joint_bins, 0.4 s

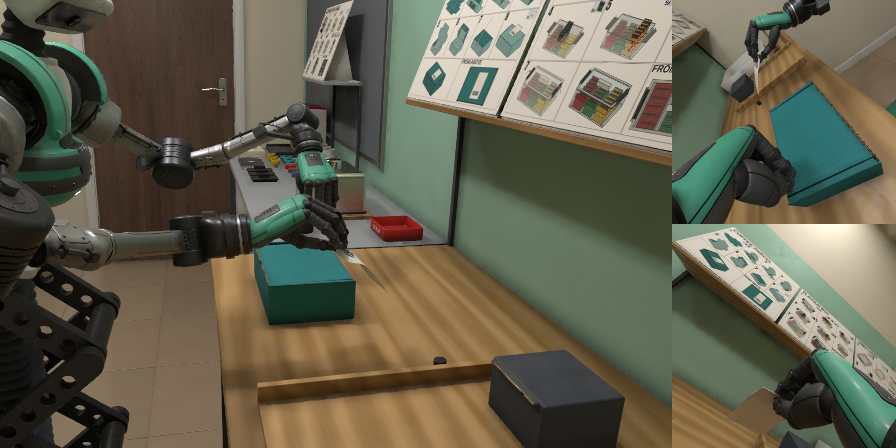R joints 50 75 -75 133 -45 -64 109, 523 -222 186, 85 -1 -53, 53 0 85, 0, tips 15 40 124, 21 51 125, 4 53 125, -12 50 121, -27 49 109. L joints 56 26 -31 85 75 -92 -50, 547 105 134, 0 -1 -100, -9 100 -1, 0, tips 14 -39 124, 21 -48 125, 4 -49 124, -12 -51 122, -28 -53 110. Torso joints 217. Base. Camera 313 -1041 459, 24 93 -28, 97 -24 3

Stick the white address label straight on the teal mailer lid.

122 70 125 133 128 91 78 0 128 128 128 128 128 128 128 128 128 128 128 128 128 128 128 128 128 128 128 128 128 128 0 128 128 128 128 128 128 128 128 128 128 128 128 128 128 128 128 128 128 128
